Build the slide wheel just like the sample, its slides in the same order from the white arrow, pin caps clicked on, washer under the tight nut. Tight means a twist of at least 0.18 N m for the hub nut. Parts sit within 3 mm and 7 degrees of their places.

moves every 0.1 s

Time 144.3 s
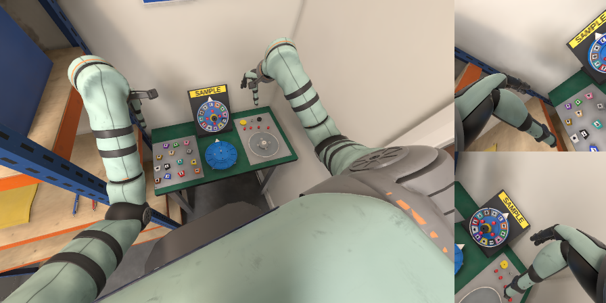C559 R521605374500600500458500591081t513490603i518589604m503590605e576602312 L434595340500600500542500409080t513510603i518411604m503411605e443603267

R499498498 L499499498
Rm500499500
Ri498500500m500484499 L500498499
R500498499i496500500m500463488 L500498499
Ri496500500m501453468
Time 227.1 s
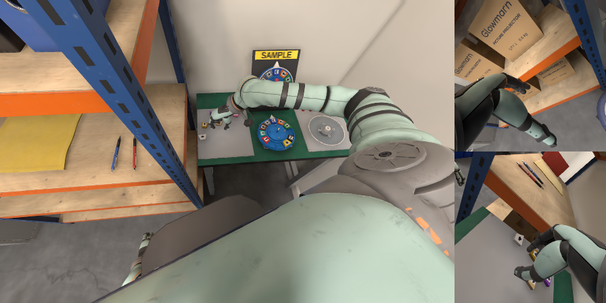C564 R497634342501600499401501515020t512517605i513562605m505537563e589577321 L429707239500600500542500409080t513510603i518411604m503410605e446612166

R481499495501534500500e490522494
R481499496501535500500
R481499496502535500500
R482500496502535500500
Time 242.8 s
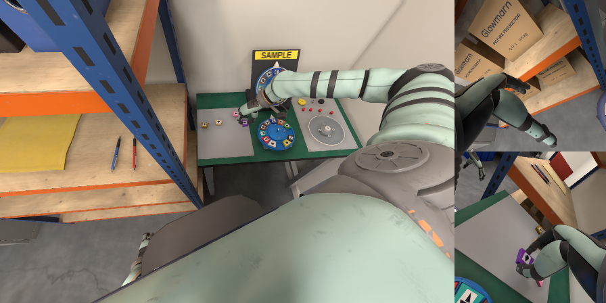C563 R524634349501600501400501492011t513522604i513554605m506537553e602560317 L429707240500600500542500409080t513510603i518411604m503410605e446612166

R528498481499463500500
R528499481499463500500
R528499482498464500500
R528499482499464499500
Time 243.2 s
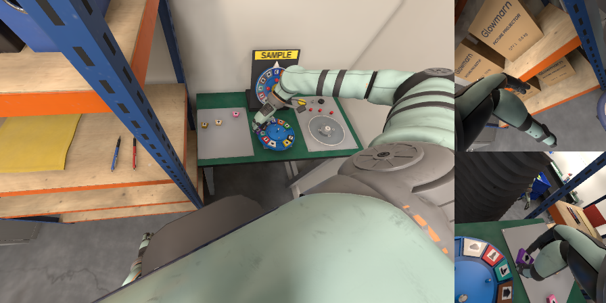C563 R537634341499600501420500440011t513522604i513554605m506537553e604560315 L429707240500600500542500409080t513510603i518411604m503410605e446612166

R527499482499463499500
R528499482499463499500
R528499482500464499500
R527500482500464499500
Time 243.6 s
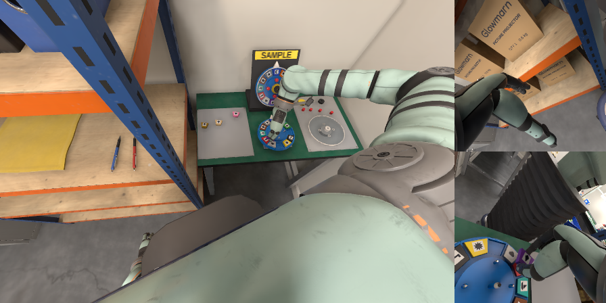C563 R549634333499600501464501407011t513522604i513554605m506537553e605559314 L429707239500600500542500409080t513510603i518411604m503410605e446612166

R524505484499466499500
R520509487499471498500
R512511492500480498500
R505512496500489499500
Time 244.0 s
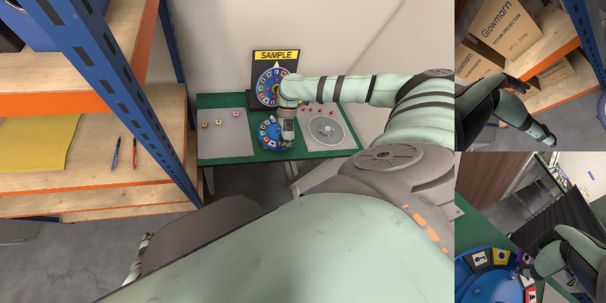C563 R557638328500600500503500400011t513522604i513554605m506537553e604560315 L429707240500600500542500409080t513510603i518411604m503410605e446612166

R501507498
R499501499500499500500
hold
R500498499
Rt502508498i501493498
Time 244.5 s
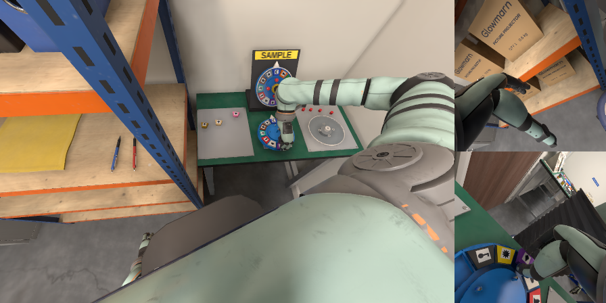C563 R558641328500600500510500400011t513522604i513554605m506537553e604562315 L429707240500600500542500409080t513510603i518411604m503410605e446612166

Rt500503500i500498500
Rt500499500i500501500
Rt499499500i500501500
Rt500498500i500501500
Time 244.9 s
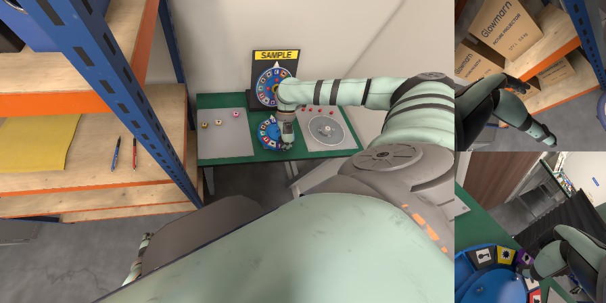C563 R558641328500600500509500400013t513521604i513556605m506537553e604562315 L429707240500600500542500409080t513510603i518411604m503410605e446612166

Rt500498500i500502500
Rt500496500i500504500
Ri500504500m500500501
Rt500498500i500504500m500499505
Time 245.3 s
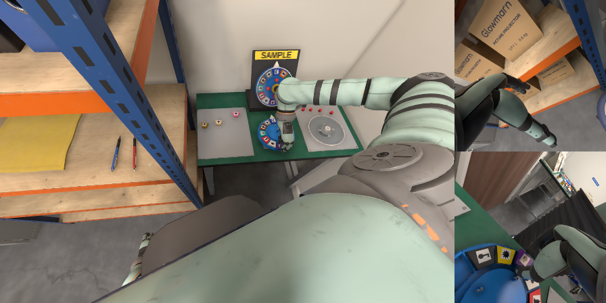C563 R558641328500600500509500400018t513518604i513559605m506537553e604562315 L429707240500600500542500409080t513510603i518411604m503410605e446612166

Rt500499500m500500505
R500498498501500500500m500500505
R500496498506500500500m500500503
R499495497512500501500m500499503
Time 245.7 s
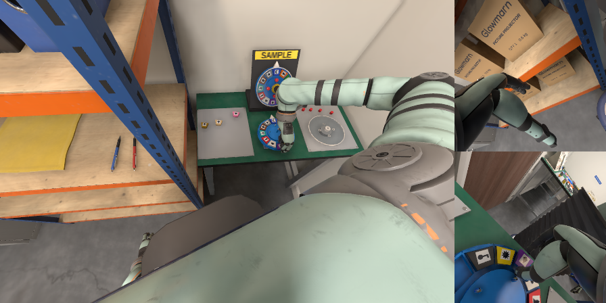C564 R558640328500600504509504401020t512517604i513562605m506537559e605561314 L429707239500600500542499409080t513510603i518411604m503410605e446612166

R500494498518500502500m500500503
R500493500521500502500
R499494504517500502500
R498496508511500502500
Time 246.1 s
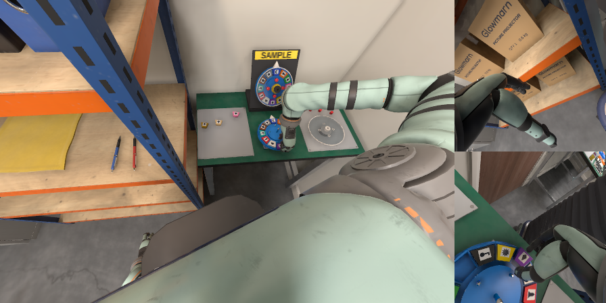C563 R558638330497595531509531405020t512517604i513562605m506537562e610556309 L429707240500600500542500409080t513510603i518411604m503410605e446612166

R498498507506500501500
R499498504
R500495500498500500500
R500492499495500499500
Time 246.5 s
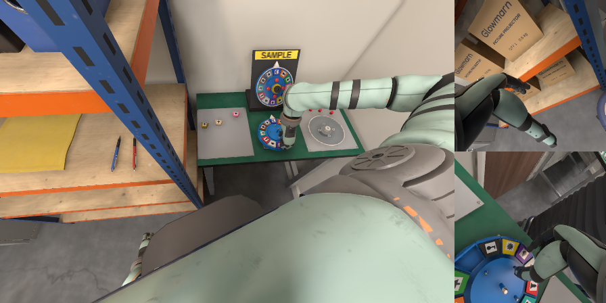C563 R558637331497594535509535407020t512517604i513562605m506537562e610555309 L429707240500600500542500409080t513510603i518411604m503410605e446612166

R499488500488500498500
R499485501481500498500
R499486502479500498500
R499488503481500498500
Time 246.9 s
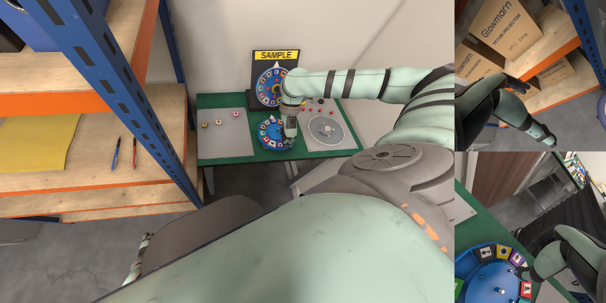C563 R557632331499599511509511401020t512517604i513562605m506537562e606555313 L429707240500600500542500409080t513510603i518411604m503410605e446612166

R499492501488500499500
hold
hold
hold
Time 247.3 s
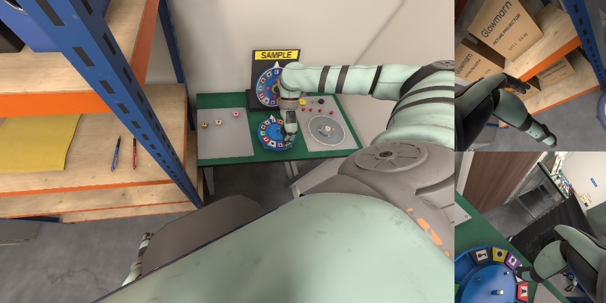C563 R557631331500600500509500400020t512517604i513562605m506537562e604556315 L429707240500600500542500409080t513510603i518411604m503410605e446612166

hold
hold
R500499499
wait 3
Re502511496
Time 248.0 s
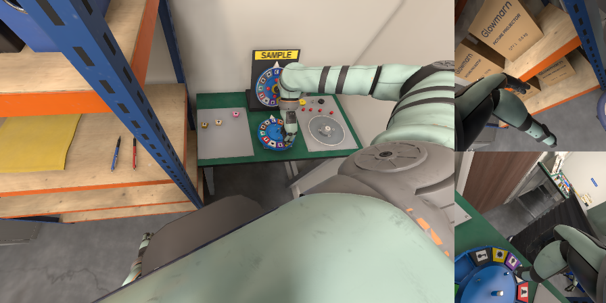C563 R557631331500600500509500400020t512517604i513562605m506537562e604556315 L429707240500600500542500409080t513510603i518411604m503410605e446612166

R499498499e503524492
Re503530489
Re502532488
Re499533488
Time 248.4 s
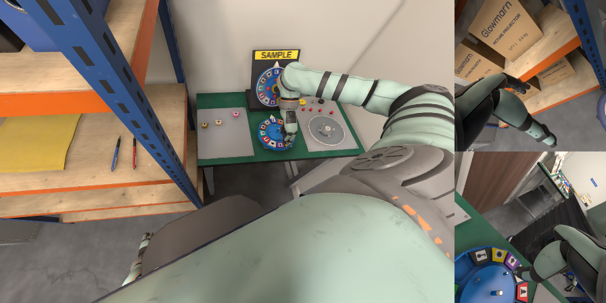C564 R557630331499600500509500400020t512517604i513562605m506537562e606568311 L429707239500600500542500409080t513510603i518411604m503410605e446612166

R499499499500500499500e497532488
R500499499e494531488
Re493528489
Re494522492
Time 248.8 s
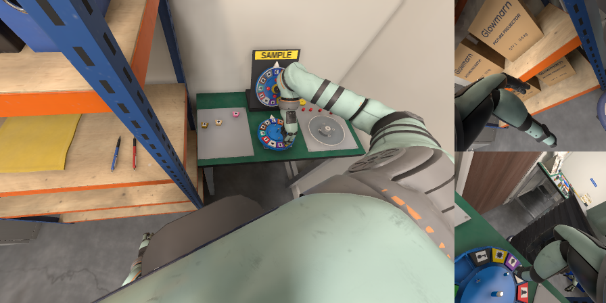C563 R558631331500600500509500400020t512517604i513562605m506537562e604582305 L429707240500600500542500409080t513510603i518411604m503410605e446612166

hold
hold
hold
hold
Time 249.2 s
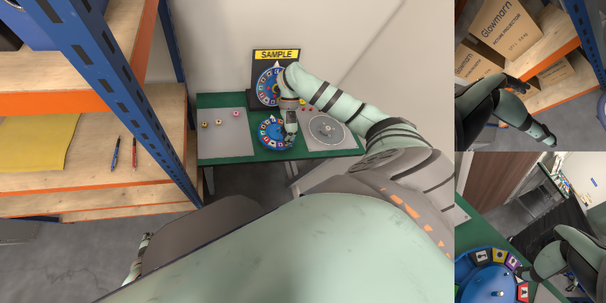C564 R558630331500600500509500400020t512517604i513562605m506537562e603584304 L429707239500600500542500409080t513510603i518411604m503410605e446612166

R493496505500504500500
R487494511500510500500
R485495512500519500500e495497507
R485497513500528500500e499496504
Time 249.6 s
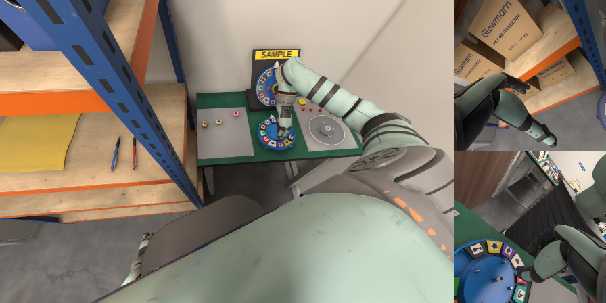C564 R552629336501600499487499401020t512517604i513562605m506537562e601584307 L429707239500600500542500409080t513510603i518411604m503410605e446612166

R485498514501533500500e499503499
R484498514501535500500
R483499514501536501500
R483499514501536501500
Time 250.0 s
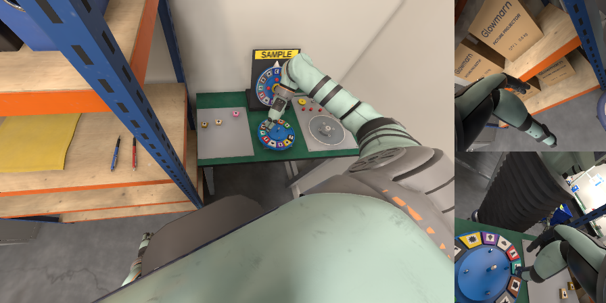C564 R545629343501600500438500422020t512517604i513562605m506537562e600587306 L429707239500600500542500409080t513510603i518411604m503410605e446612166

R484498514501536500500
R484498514501536500500e496516488
R483498514501536501500
R484499514501536501500
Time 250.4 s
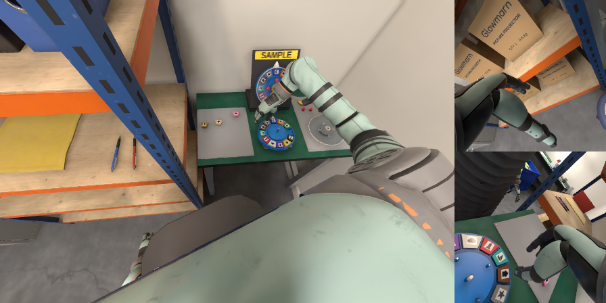C563 R538629350500600499406500466020t512517604i513562605m506537562e598593302 L429707240500600500542500409080t513510603i518411604m503410605e446612166

R484499514501536500500
R483498514501535500500e494515489
R483498515501536501500
R483498515501536500500
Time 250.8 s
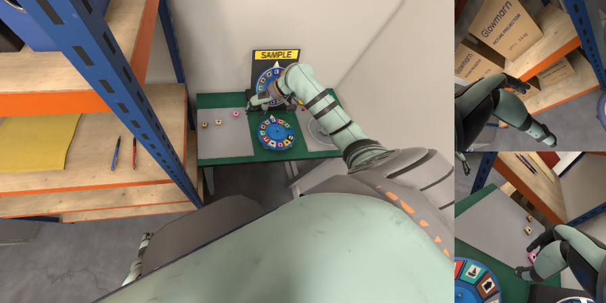C564 R531630356500600499402501520020t512517604i513562605m506537562e596599298 L429707240500600500542500409080t513510603i518411604m503410605e446612166

R484498514501536500500e490513494
R484498514502536500500e485515495
R483498514502536500500e481515497
R483498514501536500500e477515500
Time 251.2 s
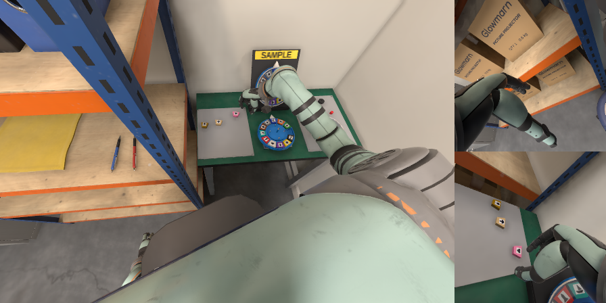C563 R523630363500600499426501568020t513517604i513562605m506537562e589604297 L429707240500600500542500409080t513510603i518411604m503410605e446612166

R483500514501536500500e471516501
R484502514501536500500e461520498
R485506512501536500500e456520496
R487511510502536499500e457517495
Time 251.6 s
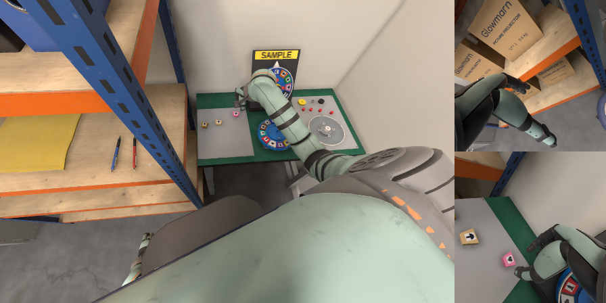C563 R517632369499600499473501596020t513517604i513562605m506537562e573612297 L429707240500600500542500409080t513510603i518411604m503410605e446612166

R492514506502534499500
R496516502501530499500
R498515500501522499500
R500512499501513499500
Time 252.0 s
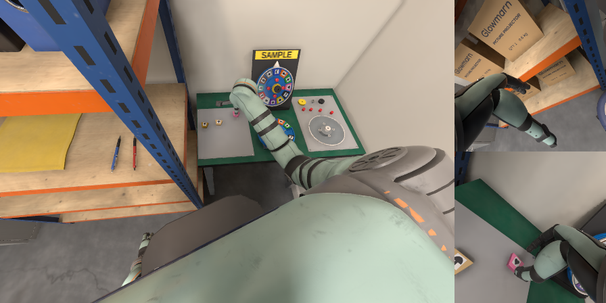C563 R515639371500600500512500599020t513517604i513562605m506537562e559617294 L429707240500600500542499409080t513510603i518411604m503410605e447612166

R501507499
hold
hold
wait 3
R500498500500501500500
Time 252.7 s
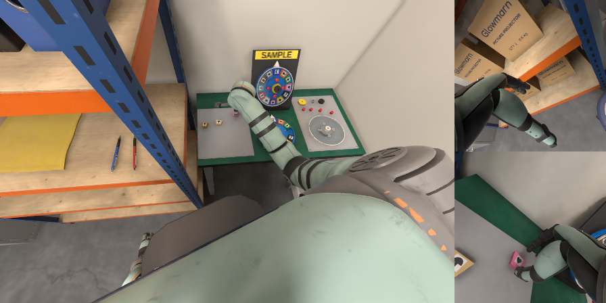C563 R515641371501600500514500599020t513517604i513562605m506537562e558617293 L429707240500600500542500409080t513510603i518411604m503410605e446612166

hold
hold
hold
R501505500
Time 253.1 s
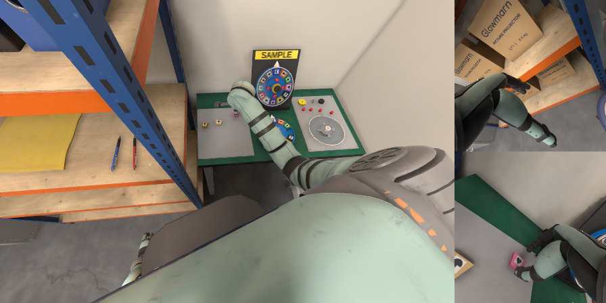C563 R515641371500600500515500599020t513517604i513562605m506537562e558617293 L429707240500600500542500409080t513510603i518411604m503410605e446612166

R501511500
R500511499
R500509499
R500504499
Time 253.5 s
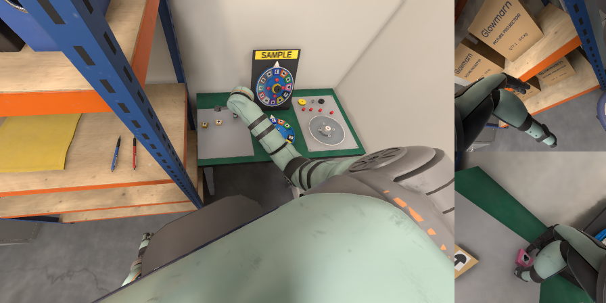C564 R515646371501600500515500599020t513517604i513562605m506537562e559617292 L429707240500600500542500409080t513510603i518411604m503410605e446612166

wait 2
Rt500502500i500497500
Rt500504500i500495500
Rt500504500i500495500
Rt500504500i500495500
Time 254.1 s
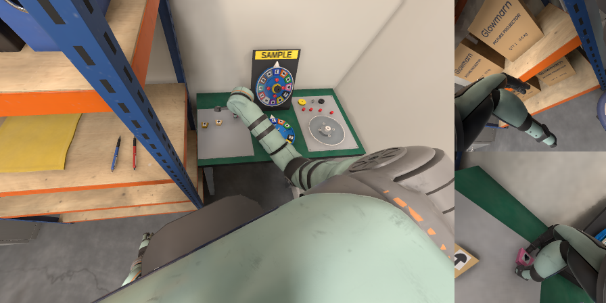C563 R515646371501600500515500599015t513520604i513558605m506537562e559617292 L429707240500600500542500409080t513510603i518411604m503410605e446612166

Rt500503500i500495500
Rt500503500i500495500
Rt500501500i500498499
Rt500505499i501494498m500500499
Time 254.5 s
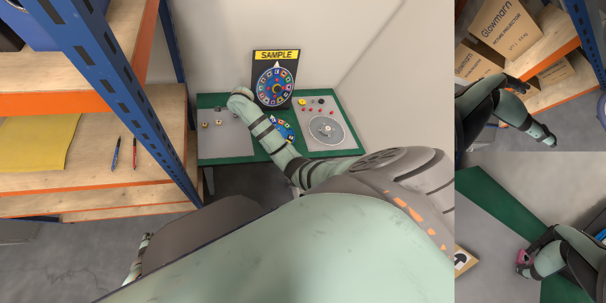C563 R515646371501600500515500599012t513521604i513555606m506537562e559617292 L429707240500600500542500409080t513510603i518411604m503410605e446612166

Rt501509498i502491497m500500497
Rt501511497i502490497
R501497500500501500500t501511497m500500497
R501486500500503500500m500500497
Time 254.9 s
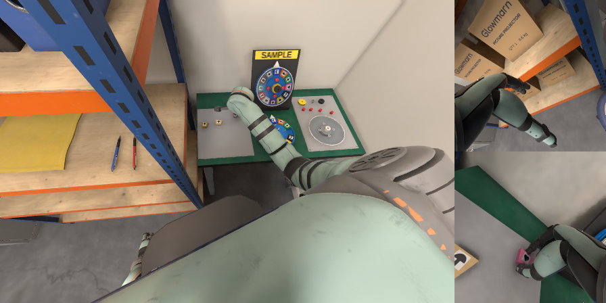C563 R515646371501600500515500599011t513522604i514554605m506537559e559617292 L429707240500600500542500409080t513510603i518411604m503410605e446612166

R501474499500507500500i501490497
R508463495500516500500m500500497e480501500
R520459490500524500500e483500500
R536472483500527500500e499502495
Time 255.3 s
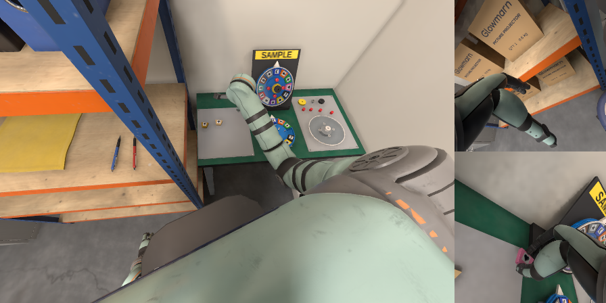C564 R520632369500600500537500593011t513523604i513554605m506537556e552618292 L429707239500600500542499409080t513510603i518411604m503410605e447612166

R550488478500529499500m500500498e509506486
R557495476500530499500e503509478
R557498475500530499500e495509476
R556499474499530499500m500501498e492507478
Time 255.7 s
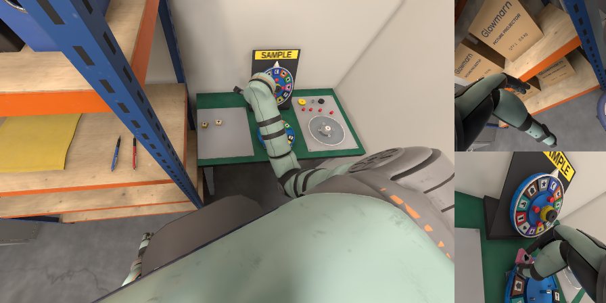C563 R543629359499600501573500568011t513523604i513554605m506537554e554621284 L429707240500600500542500409080t513510603i518411604m503410605e446612166

R555499475499530499500e492505482
R554501476499529499500e494504486
R550504477499527499500
R538513483500524499500
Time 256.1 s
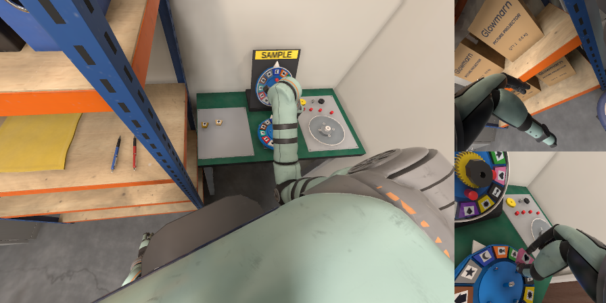C563 R566630349499600500595501531011t513523604i513554605m506538552e551623277 L429707240500600500542500409080t513510603i518411604m503410605e446612166

R525521489500520498500
R513522494499513499500
R504518498500507499500
R500510499
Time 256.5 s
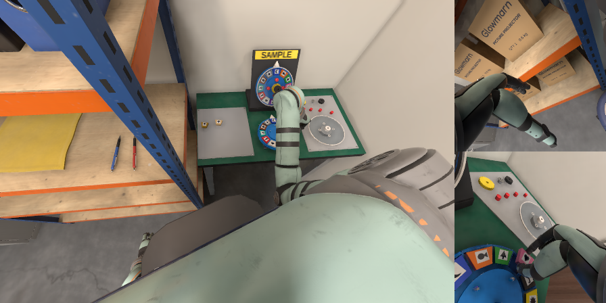C563 R573640346500600500600500510011t513523604i513554605m506538552e551623274 L429707240500600500542500409080t513510603i518411604m503410605e446612166

hold
hold
hold
Rt501505499i501495499
Rt501500500i500499500
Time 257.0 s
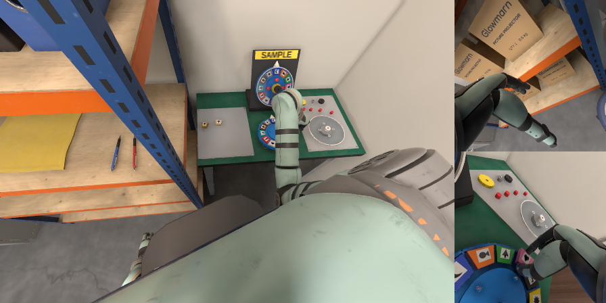C563 R573640346500600500600500509012t513522604i513555605m506538552e552623274 L429707240500600500542500409080t513510603i518411604m503410605e446612166

Rt500499500i500501500
Rt500498500i500502500
Ri500502500
Rt500497500i500503500
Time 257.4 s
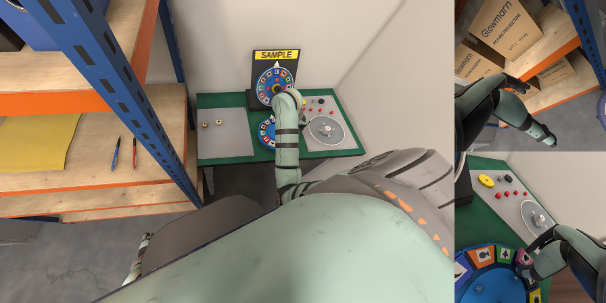C563 R573640346500600500600500510015t513520604i513557605m506538552e552623274 L429707240500600500542500409080t513510603i518411604m503410605e446612166

Rt500497500i500504500m500500501
Ri500504500m500499505
hold
Ri500502500m500500505
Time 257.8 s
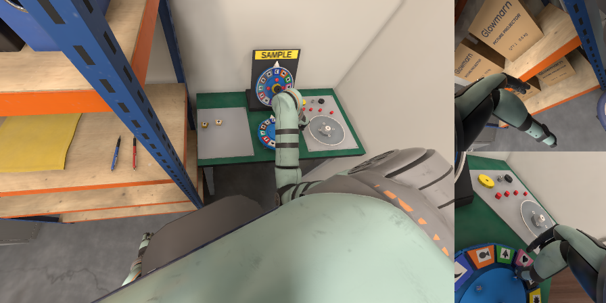C563 R573640346500600500600500510019t513518604i513561605m506537557e552623274 L429707240500600500542500409080t513510603i518411604m503410605e446612166

R501498500499500504500t500499500m500500505
R502496500499500509500e496499506
R501494500499500515500e491497510
R500493500498500520500m499499502e482495515
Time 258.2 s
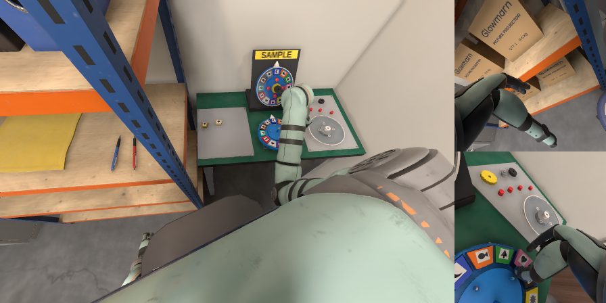C563 R573639346482598499598518509020t513517604i513562605m506537561e549623276 L429707240500600500542500409080t513510603i518411604m503410605e446612166

R497494499498500519500e480494516
R492496498498500514500m500500501e485496511
R491497499499500508500e493498505
R495498499500500503500e499499501
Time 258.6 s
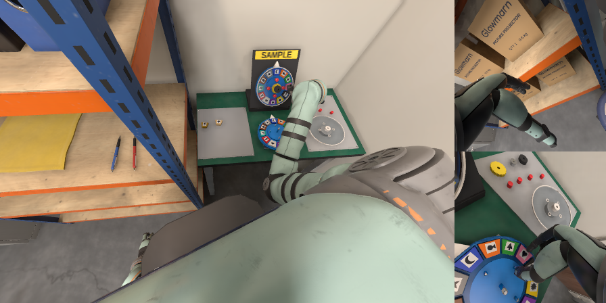C563 R569638346465593497593536509020t513517604i513562605m505537562e543621281 L429707240500600500542500409080t513510603i518411604m503410605e446612166

R499497499500500500500e502500500
R500494499500500497500e503501500
R500488500500501493500e502500501
R499482500500503489500e500499503
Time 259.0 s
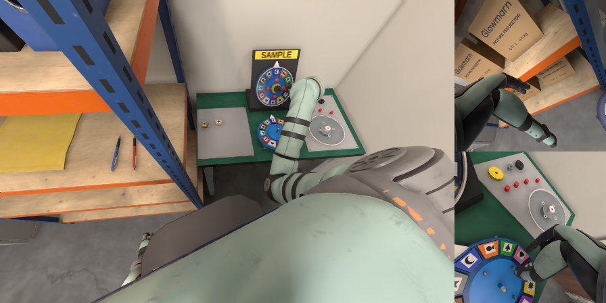C563 R569634346472596497596529508020t513517604i513562605m506537562e544621281 L429707240500600500542500409080t513510603i518411604m503410605e446612166

R499480499500509487500e491497507
R498480499499517486500e477492513
R497481500498520485500e472489515
R497483500499519485500
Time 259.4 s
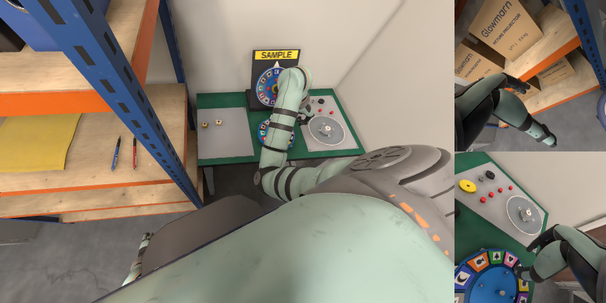C563 R569626346493600500598507483020t513517604i513562605m506537562e536618286 L429707240500600500542500409080t513510603i518411604m503410605e447612166

R498487499500514489500
R500494499500506495500
R501498499
hold
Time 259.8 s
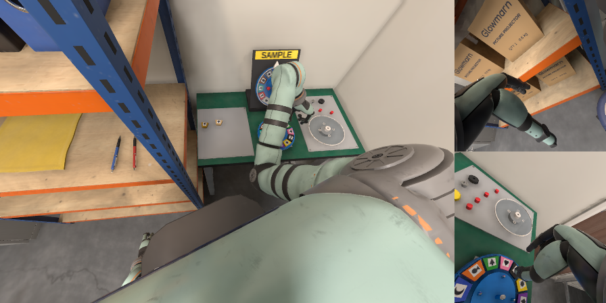C563 R569624346500600500597500475020t513517604i513562605m506537562e533617288 L429707240500600500542500409080t513510603i518411604m503410605e446612166

hold
Rt500499501i500501501m500500501
Rt500493501i501508501m499501510
Rt500484501i503518501m498512529
Rt500477499i505520499m499531539
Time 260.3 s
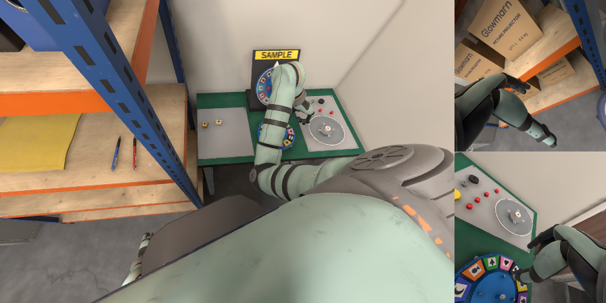C563 R569624346500600500597500475038t513507606i515575607m504541582e533617288 L429707240500600500542500409080t513510603i518411604m503410605e447612166

Rt500479498i505518498m501548532
Ri504511498m501538515
Rm501523502
Rm501511499
